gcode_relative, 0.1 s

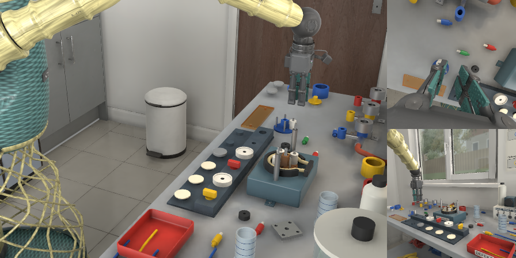R 975 -15 134, 1 0 -100, -38 -93 0, 29. Camera 680 -1482 747, -2 90 -45, 100 2 1

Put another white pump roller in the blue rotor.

G91 G1 X-7.5 Y-21.4 Z7.6 A0.0 B-0.1 C-3.2 S35.7
